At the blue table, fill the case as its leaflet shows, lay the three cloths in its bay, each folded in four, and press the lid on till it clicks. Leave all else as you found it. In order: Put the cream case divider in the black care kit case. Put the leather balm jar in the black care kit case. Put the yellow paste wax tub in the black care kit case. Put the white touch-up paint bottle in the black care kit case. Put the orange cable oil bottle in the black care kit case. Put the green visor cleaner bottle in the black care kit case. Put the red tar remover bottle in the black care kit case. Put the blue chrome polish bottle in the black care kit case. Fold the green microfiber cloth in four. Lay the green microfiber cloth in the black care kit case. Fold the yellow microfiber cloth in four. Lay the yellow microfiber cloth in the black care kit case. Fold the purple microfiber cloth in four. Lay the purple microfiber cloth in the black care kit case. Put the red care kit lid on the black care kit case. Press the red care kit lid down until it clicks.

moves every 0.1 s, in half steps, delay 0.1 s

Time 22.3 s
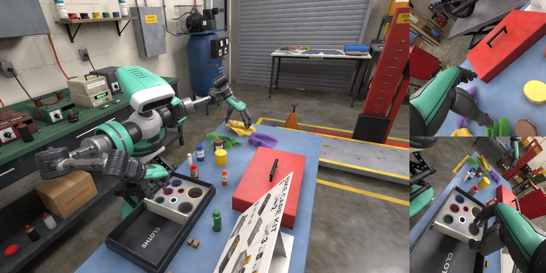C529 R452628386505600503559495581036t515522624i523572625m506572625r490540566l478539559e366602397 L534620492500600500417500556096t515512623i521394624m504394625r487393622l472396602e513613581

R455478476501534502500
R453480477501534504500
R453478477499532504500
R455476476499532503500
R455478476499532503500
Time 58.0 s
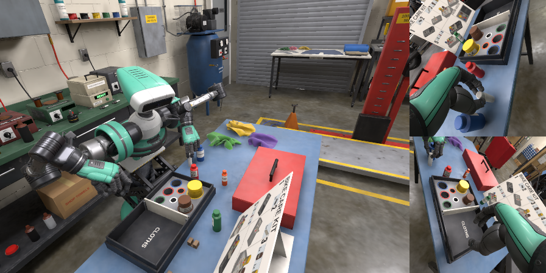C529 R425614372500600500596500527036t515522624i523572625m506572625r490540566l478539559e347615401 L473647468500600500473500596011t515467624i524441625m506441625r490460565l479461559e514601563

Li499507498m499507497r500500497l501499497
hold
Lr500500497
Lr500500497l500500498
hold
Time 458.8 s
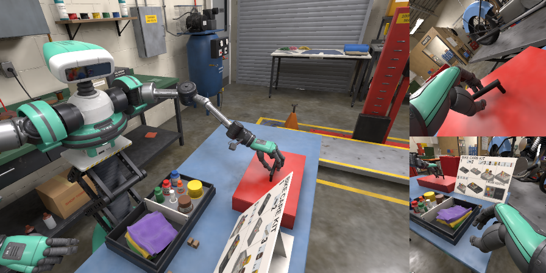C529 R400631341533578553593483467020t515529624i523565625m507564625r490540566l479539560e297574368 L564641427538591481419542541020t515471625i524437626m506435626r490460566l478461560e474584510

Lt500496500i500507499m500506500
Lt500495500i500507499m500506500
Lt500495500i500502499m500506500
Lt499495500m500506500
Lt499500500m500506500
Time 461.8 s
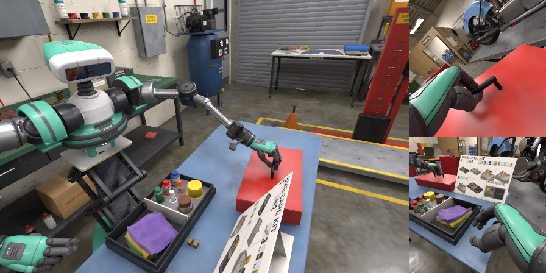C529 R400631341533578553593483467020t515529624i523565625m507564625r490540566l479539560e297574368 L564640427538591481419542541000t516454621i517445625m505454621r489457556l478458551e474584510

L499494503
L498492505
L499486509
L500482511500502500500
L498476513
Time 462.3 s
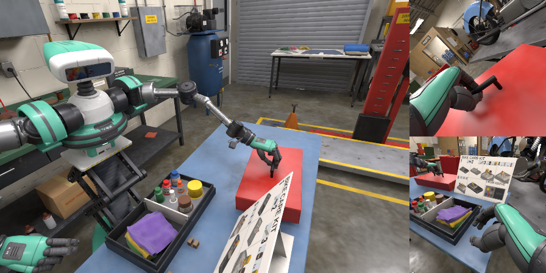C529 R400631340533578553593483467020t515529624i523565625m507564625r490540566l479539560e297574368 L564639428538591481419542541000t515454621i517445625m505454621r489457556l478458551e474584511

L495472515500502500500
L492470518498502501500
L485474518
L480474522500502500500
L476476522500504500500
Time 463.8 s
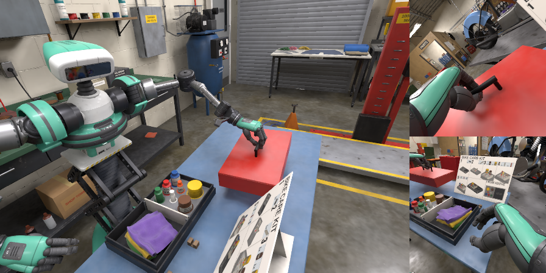C529 R400631341533578553593483467020t515529624i523565625m507564625r490540566l479539560e297574368 L551623442537590478422543546000t516454621i517445625m505454621r489457556l478458551e472575536

hold
L498498501
hold
hold
hold
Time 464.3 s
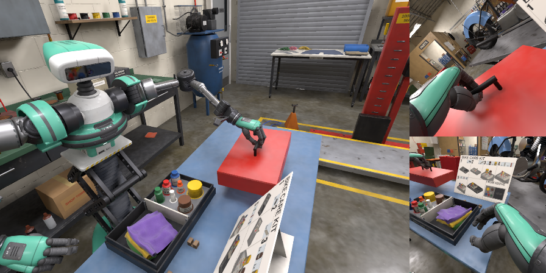C529 R400631341533578553593483467020t515529624i523565625m507564625r490540566l479539560e297574368 L550623443537590478422543546000t516454621i517445625m505454621r489457556l478458551e472575537

hold
hold
hold
hold
L494496502
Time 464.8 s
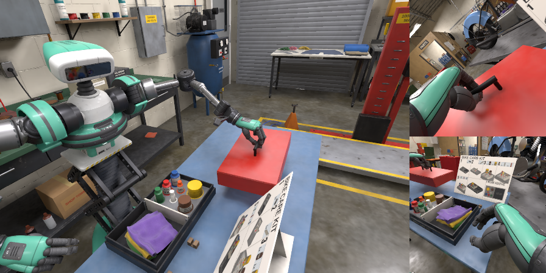C529 R400631341533578553593483467020t515529624i523565625m507564625r490540566l479539560e297574368 L550623443537590478422543546000t516454621i517445625m505454621r489457556l478458551e472575537

L491496503
L485494506501500502500
L479492508
L474490510501502502500
L470488511
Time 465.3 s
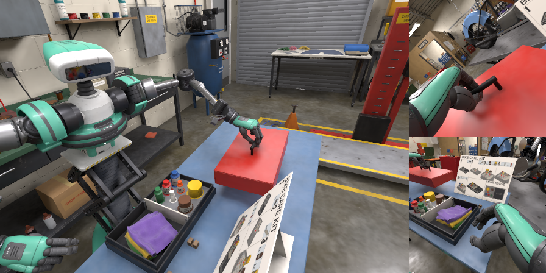C529 R400631340533578553593483467020t515529624i523565625m507564625r490540566l479539560e297574368 L547622444536591479422542546000t516454621i517445625m505454621r489457556l478458551e471575540

L462486514499502503500
L457486516
L453484517499502504500e486494533
L447484517e485492533
L444484516499502504500
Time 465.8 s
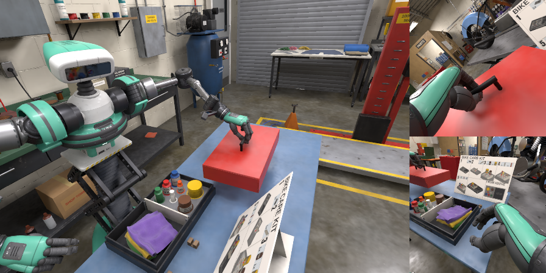C529 R400631341533578553593483467020t515529624i523565625m507564625r490540566l479539560e297574368 L536619448533592477421540547000t516454621i517445625m505454621r489457556l478458551e468574548

L444484516499502504500
L446484509499502504500
L446486503501502504500
L447488494
L448490487
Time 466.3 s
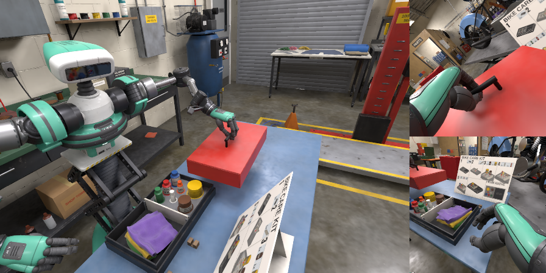C529 R400631341533578553593483467020t515529624i523565625m507564625r490540566l479539560e297574368 L521616450530592477421538548000t516454621i517445625m505454621r489457556l478458551e464574556

L451492477
L452494473
L453496466e510482475
L453496460
L456496454
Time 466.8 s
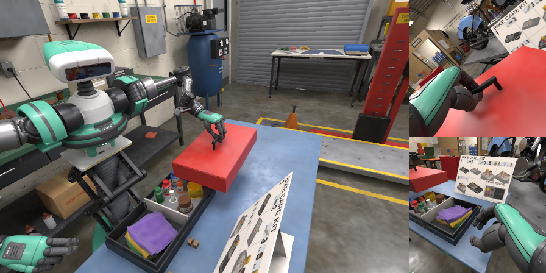C529 R400631341533578553593483467020t515529624i523565625m507564625r490540566l479539560e297574368 L508614443530593477421538548000t516454621i517445625m505454621r489457556l478458551e465573553

L456498454
L456498454
L454498455
L454498457e512484451
L456498456e510480452
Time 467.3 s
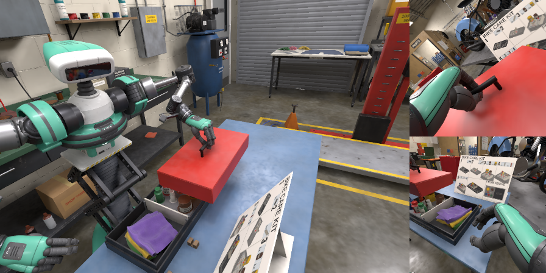C529 R400631341533578553593483467020t515529624i523565625m507564625r490540566l479539560e297574368 L496614431530593477421537548000t516454621i517445625m505454621r489457556l478458551e470569540

L456496454e509482450
L456496454e509488448
L454498457e506490447
L454498457e503488444
L456498454e501488444
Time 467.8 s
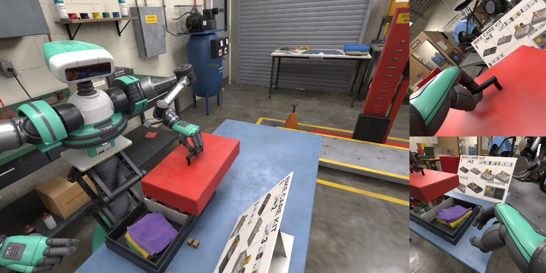C529 R400631341533578553593483467020t515529624i523565625m507564625r490540566l479539560e297574368 L484614419530593477421537548000t516454621i517445625m505454621r489457556l478458551e472565526

L456496454e498488443
L454498457e496492442
L456494456498500501500e492490443
L454500457
L456496454
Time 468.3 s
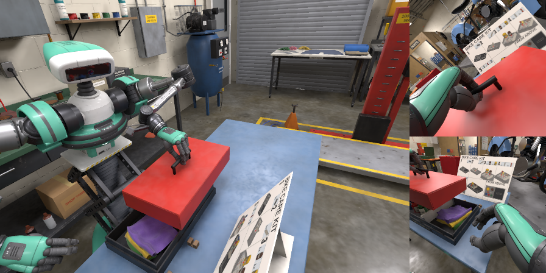C529 R400631341533578553593483467020t515529624i523565625m507564625r490540566l479539560e297574368 L472614407529593477421537548000t516454621i517445625m505454621r489457556l478458551e471563510

L456498454
L456500456
L458502462e483498447
L464510466e483502455
L475520473e487504464
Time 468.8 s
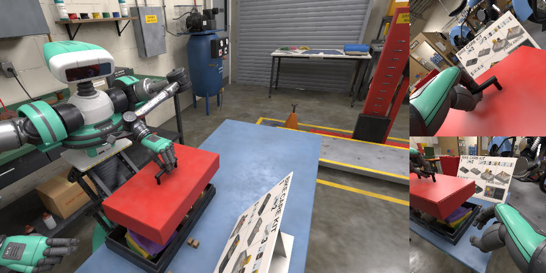C529 R400631340533578553593483467020t515529624i523565625m507564625r490540566l479539560e297574368 L461615395529593477421537548000t516454621i517445625m505454621r489457556l478458551e467563494

L482528481
L489530487
L493530492
L495524493
L494520496
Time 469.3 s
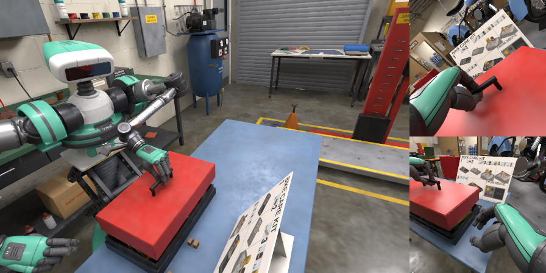C529 R400631340533578553593483467020t515529624i523565625m507564625r490540566l479539560e297574368 L457623390529593477421537548000t516454621i517445625m505454621r489457556l478458551e465566486

L497514497
L497508499
hold
hold
hold
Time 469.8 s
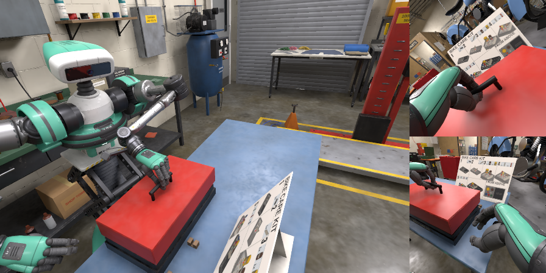C529 R400631340533578553593483467020t515529624i523565625m507564625r490540566l479539560e297574368 L457626390529593476421537548000t516454621i517445625m505454621r489457556l478458551e464568485

L500500500
L500504500
L498510501500502500500
L497512499
L500510500
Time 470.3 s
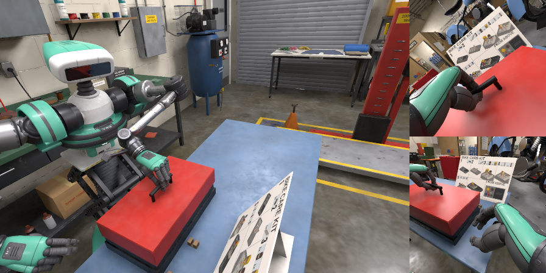C529 R400631340533578553593483467020t515529624i523565625m507564625r490540566l479539560e297574368 L456628390529593476421537549000t516454621i517445625m505454621r489457556l478458551e465569484

L500506500
L498502501
hold
hold
hold
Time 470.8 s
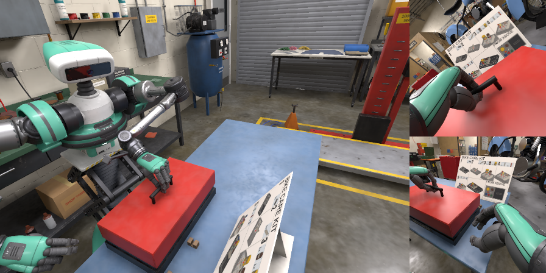C529 R400631340533578553593483467020t515529624i523565625m507564625r490540566l479539560e297574368 L456630389529593476421537549000t516454621i517445625m505454621r489457556l478458551e465570484

L498498501497500499500
L498500501
L498504501
L498504501
L500504500
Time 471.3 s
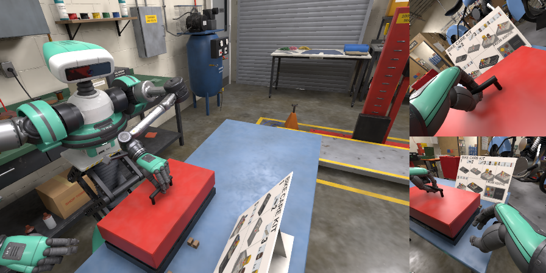C529 R400631340533578553593483467020t515529624i523565625m507564625r490540566l479539560e297574368 L456630389530592475421538548000t516454621i517445625m505454621r489457556l478458551e465571484

L500506500e500498500
L498508501e499500498
L498506501e499500498
L501506502e500502500
L501506502e500502500
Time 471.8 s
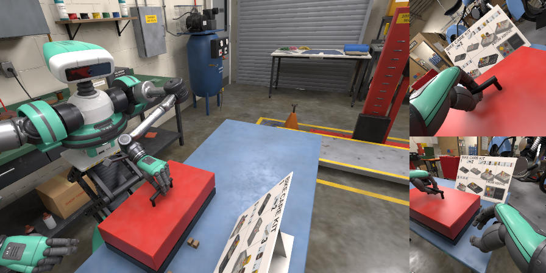C529 R400631340533578553593483467020t515529624i523565625m507564625r490540566l479539560e297574368 L456633389530592475421538548000t516454621i517445625m505454621r489457556l478458551e464571483

L498504501
L498502501
hold
hold
hold
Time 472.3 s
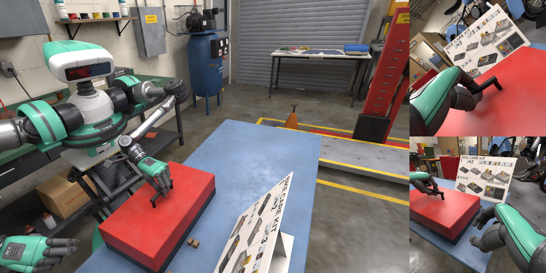C529 R400631340533578553593483467020t515529624i523565625m507564625r490540566l479539560e297574368 L456634389530592475421538548000t516454621i517445625m505454621r489457556l478458551e464572483

L500500500
L500502500
L500504500
L500504500
L500506500
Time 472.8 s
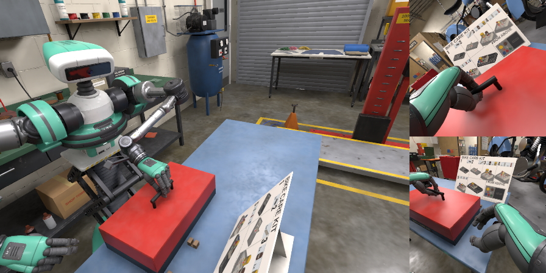C529 R400631341533578553593483467020t515529624i523565625m507564625r490540566l479539560e297574368 L456635389530592475421538548000t516454621i517445625m505454621r489457556l478458551e464573483

L501508502
L501510502
L500508500
L498508501m500508495
L498508501
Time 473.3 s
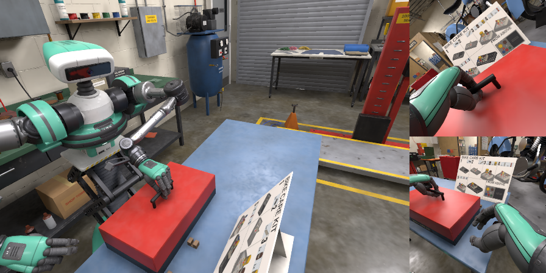C529 R400631340533578553593483467020t515529624i523565625m507564625r490540566l479539560e297574368 L457637389530592475421538548000t516453621i517445625m505454621r489457556l478458551e464574483

L499508503
L499510503
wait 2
L500512500t504480488i503518492m501506496r500500499l500499499
L500516500t502487493i504513495m501503499r500499498l500499498
L498518501t501496497i504508497m501499501r500499498
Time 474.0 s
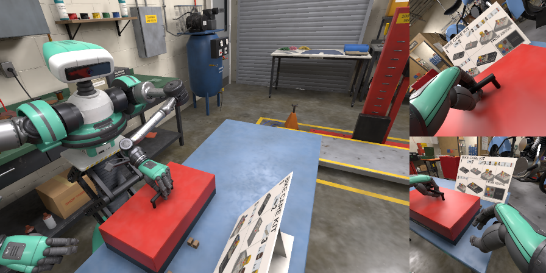C529 R400631341533578553593483467020t515529624i523565625m507564625r490540566l479539560e297574368 L457637389530592475422539548000t515451620i521445625m504456620r489456555l478458550e464574482

L498520501t500506501i501503499m502494504r500499498l500499498
L498524501t500494496i498508497m500499501r500501500l500500501
L499526503t502480490i496515494m500504498r500501501l501501502
L499528503t502476487i496517492m500506497
L498530501
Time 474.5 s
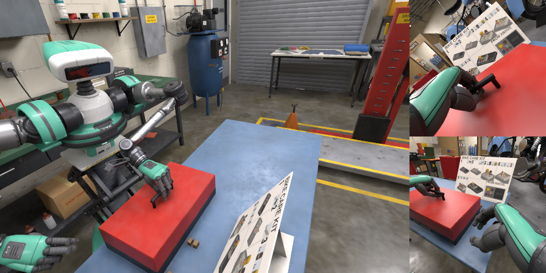C529 R400631341534578553593483467020t515529624i523565625m507564625r490540566l479539560e297574368 L457637389531592475422539548000t517451619i523445625m505456620r490456555l478458550e464574482

L498530501
Lt502483490
Lt502483491i493513494
hold
hold
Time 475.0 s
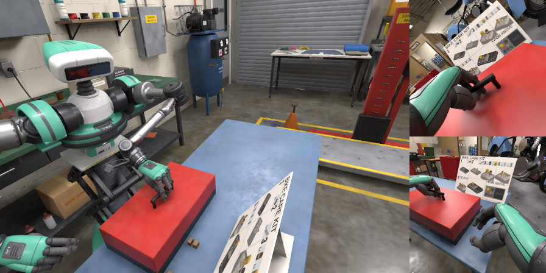C529 R400631341534578553593483467020t515529624i523565625m507564625r490540566l479539560e297574368 L457637389532592476421540548000t516446618i526449624m505457619r489456555l478458550e464575481

L496522501i494514493
L496516501i494515493
L496510501e505500507
L498504501e501492504
L498498501i496517492e502494506
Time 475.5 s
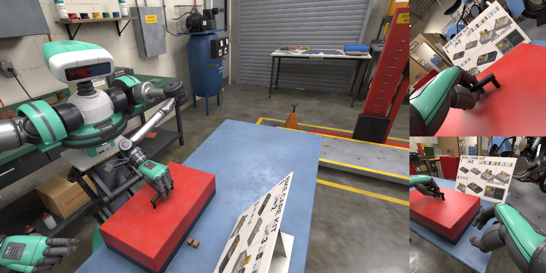C529 R400631341533578553593483467020t515529624i523565625m507564625r490540566l479539560e297574368 L457637389531592476422539549000t516446618i524447625m505458619r490456556l478458551e464574482

L498492501
L499488503
L499484503i499519491m500501500
R499498503 L499480503i500520491m500500501
L499478503t505482489
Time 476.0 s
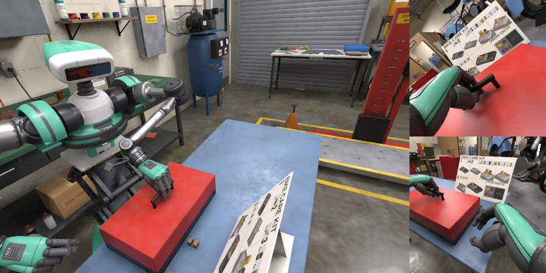C529 R400631340533578553593483467020t515529624i523565625m507564625r490540566l479539560e297574368 L456637389529593476421537549000t515446618i523446625m505460618r490457556l478458551e464573482

L498478501i496517492m500502499
L500476500
L498478501
Lm500502499
L495474504
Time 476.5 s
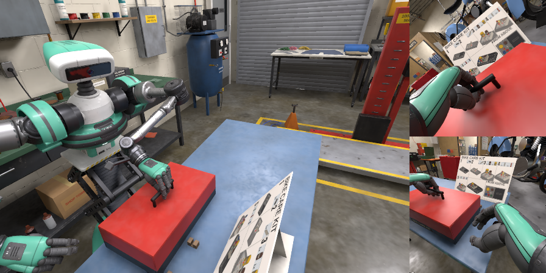C529 R400631340533578553593483467020t515529624i523565625m507564625r490540566l479539560e297574368 L457635389529592475421538548000t515447619i522447625m505460618r490457556l478458551e464573483

L495474504t504482489
hold
hold
hold
hold
L495486504
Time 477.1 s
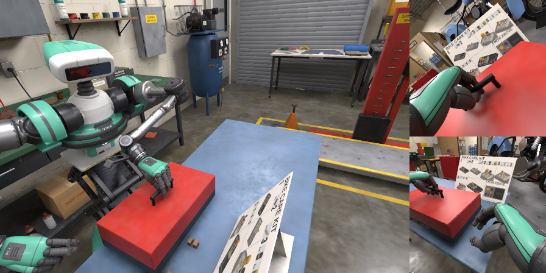C529 R400631340533578553593483467020t515529624i523565625m507564625r490540566l479539560e297574368 L457634389530592475421538548000t515447619i522447625m505460618r490457556l478458551e465572483

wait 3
L495488504
L495490504
L495492504
L495492504
L497494503
L498494505
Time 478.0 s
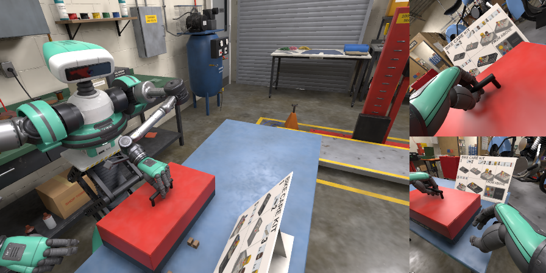C529 R400631340533578553593483467020t515529624i523565625m507564625r490540566l479539560e297574368 L456635389530592475421538548000t515447619i522447625m505460618r490457556l478458551e464573483

L498494505
L498494505
hold
L498492505
L497492503
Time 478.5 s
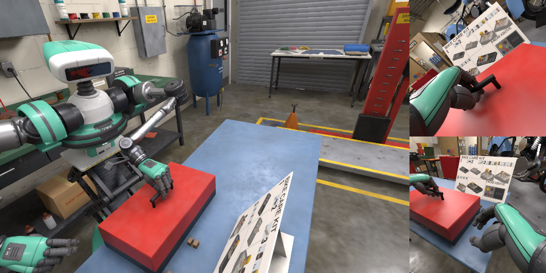C529 R400631340533578553593483467020t515529624i523565625m507564625r490540566l479539560e297574368 L456636389530592475421538548000t515447619i522447625m505460618r490457556l478458551e464573483

hold
L497490503
L498488505
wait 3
L499500503t502490495i499509496m500501499
L499498503t500500501i500501500m500501500
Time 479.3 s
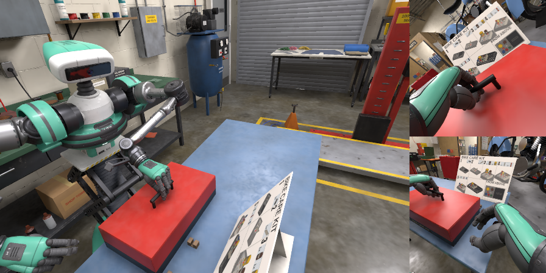C529 R400631340533578553593483467020t515529624i523565625m507564625r490540566l479539560e297574368 L456637389530592475421538548000t515447619i522447625m505460618r490457556l478458551e464574483

Lt500501500i500499500m500499500
Lt500502500i499499500m500498500
Lt499503500i499499499m500497500
Lt499504501i499498500m500496501
Lt499517504i500492500m500482505r500502503l500501503
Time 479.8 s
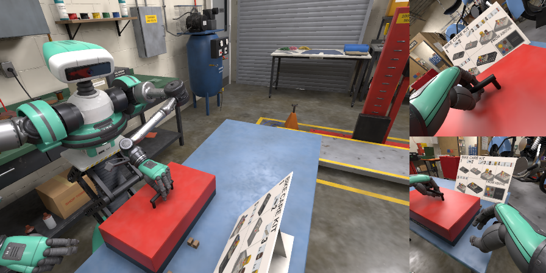C529 R400631340533578553593483467020t515529624i523565625m507564625r490540566l479539560e297574368 L456637389530592475421538548000t516448618i523444625m505459617r490457556l478458551e464574483

Lt499531506i501488500m500471507r500501503
Lt499534506i501488500m500474507r500502506l501502506
Lt499518503m501483504
Lt499515502i500496500m501494501r500500504l500500503
Lt499515503r500500502l500500502
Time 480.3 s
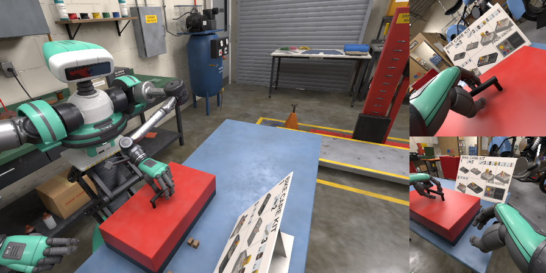C529 R400631341533578553593483467020t515529624i523565625m507564625r490540566l479539560e297574368 L457635389530592475421539548023t516469622i524430626m505430625r490459562l479461557e465574483

Lt498517503r500500502
Lt498519503
Lt498520502r500500502l501500501
Lt498520502r500501501l501500501
L494512502t498521502r500501501
L494512502t498521502r500501501
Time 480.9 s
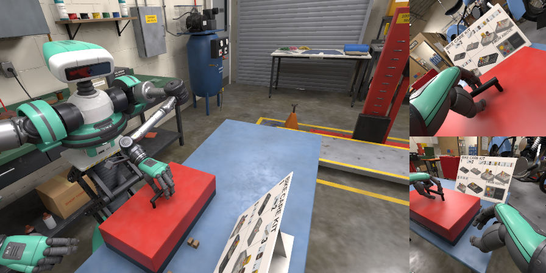C529 R400631341533578553593483467020t515529624i523565625m507564625r490540566l479539560e297574368 L457635389530592474421539548028t516472623i524429625m506429625r490459565l479461559e465574483

L495510504t498522502
L495510504e500496500
L494510502t498521501
L492510503t498520501
hold
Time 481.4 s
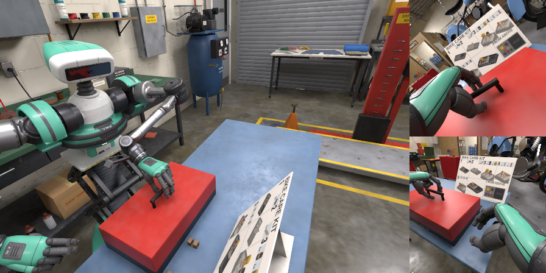C529 R400631341533578553593483467020t515529624i523565625m507564625r490540566l479539560e297574368 L457634389530592474421539548033t515477624i524429625m506429625r490460566l479461559e464572483

L495508504
L495508504t499517500
L494508502t499515500
L494506502t499513500
L494506502t499511500
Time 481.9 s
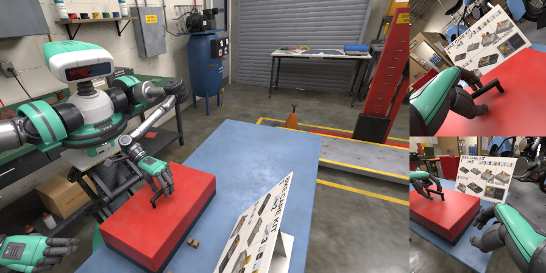C529 R400631341533578553593483467020t515529624i523565625m507564625r490540566l479539560e297574368 L456633389530592475421539548039t515483625i524429625m506429625r490460566l479461559e465572483

L495504504t499509500
L495502504t499506500
L496500501t499504500
L496498501t500500499
Lt500498499
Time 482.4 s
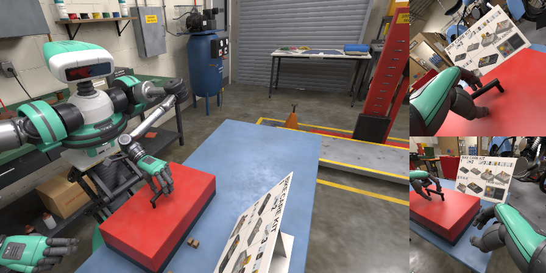C529 R400631341533578553593483467020t515529624i523565625m507564625r490540566l479539560e297574368 L456633390530592475421538548044t514488625i524429625m506429625r490460566l479461559e465572483

Lt501493499
Lt501491500
Lt501492500
hold
Lt500497500
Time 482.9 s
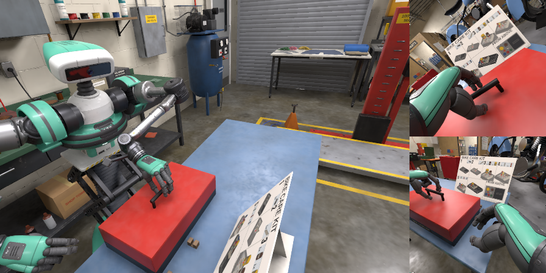C529 R400631341533578553593483467020t515529624i523565625m507564625r490540566l479539560e297574368 L456632390530592475421538548036t515480625i524429625m506429625r490460566l479461559e465572483

hold
L502500499
hold
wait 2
R498498501t500494500i500506500m500506500 L498492501t500506500i500494500m500494501
R498496501499500498500t500488500i500511500m500512500 L497484503t500511500i500488500m500489501
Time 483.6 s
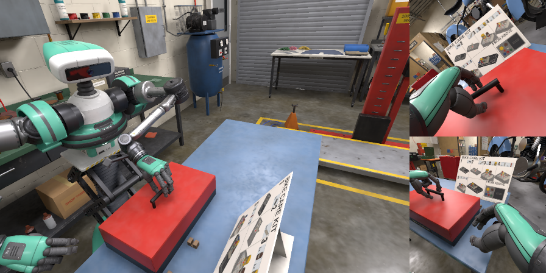C529 R400631341533578553593483467020t515529624i523565625m507564625r490540566l479539560e297574368 L456633389530592475421538548034t515478625i524429625m506429625r490460566l479461559e465572483

R497492503499502496500t500484500i500516500m500516500e493502505 L493472505t500516500i500484500m500484500
R497492503496502495500t500482500i500518500m500518500 L492462507t500518500i500483500m500483500
R495488504496504495500t500482500i500518500m500518500 L490450508t500519500i500485500m500482500e497468510
R493488505496504495500t500481500i500516500m500518500 L491444510t500518499i500486500m500482500
R491484503495504493500t501482499i500517500m500518500e480500516 L499444522498504501500t500513498i500489500m500486500
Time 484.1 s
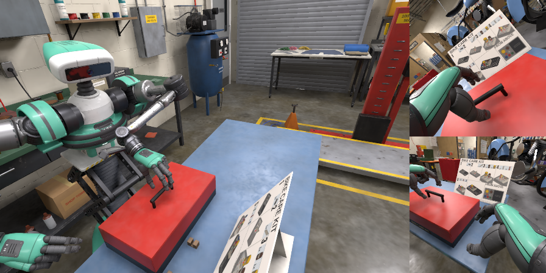C529 R399629341537578551592479466063t515508625i523586625m507586626r490540566l479539560e295573370 L454624391530592475421538548076t515499625i524408626m506408626r490460566l479461559e464567485

R491484505495504491500t501485499m500515500e478510516 L509454537497508499500t500507498
R494482507492504490500e475508520 L523468556497514497500i500495499
R491482505493506492500t500496499i500503499e477506519 L534480569496518495500
R491482505495506491500e479508518 L538488575494520496500
R491482505495504491500e481508518 L538490574494520496500
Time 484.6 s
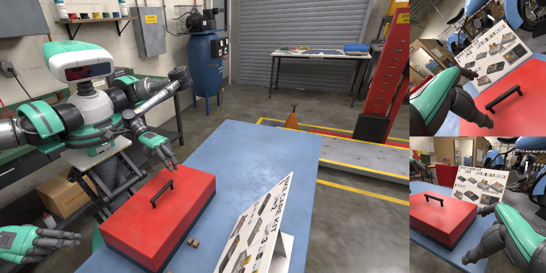C529 R397625342545577545588470463096t515488623i524604625m507606626r490540566l479539560e289574374 L458614402529591470427541555096t515512623i524395624m506394626r490460566l479461559e469562502

R491484505495504491500i500502499e483508517 L538490574496520495500
R491484503495506491500e480508520 L538490574495520493500
R491484505495506491500e482510520 L538490574493520494500
R492484507493504492500e482510520 L538490575494520496500
R492482507493504492500e483510519 L540490575494520496500
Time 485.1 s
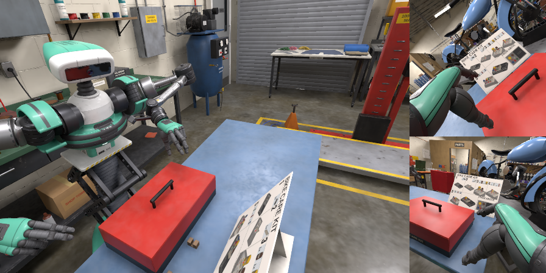C529 R395620343553576538583461460096t515488623i523602626m507607626r490540566l479539560e284576380 L468611421527587459441548565096t515512623i524394624m506394626r490460566l479461559e470567536

R491484503495506491500e480512522 L539488573494518496500
R492486503495506493500e485512518 L535490566496516495500
R492486503495504493500e488512515 L532492559497516497500
R494488502496502495500e490512512 L526494548497514497500
R494492502497502497500e491512512 L523494539497510497500
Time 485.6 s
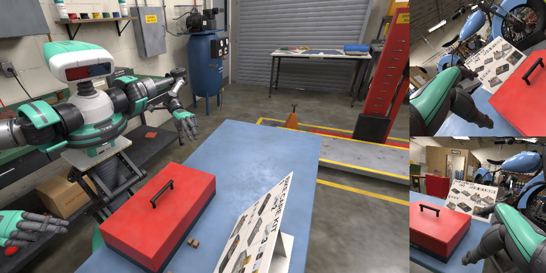C529 R394616344560573532579453459096t515488623i523602626m507607626r490540566l479539560e279579385 L478608440523584451455554571096t515512623i524394624m506394626r490460566l479461559e457578566

R496496501499502496500e495508508 L517496528497508499500
R498496501e496510506 L511498519
L505498509500502500500
L501500504
L500500500
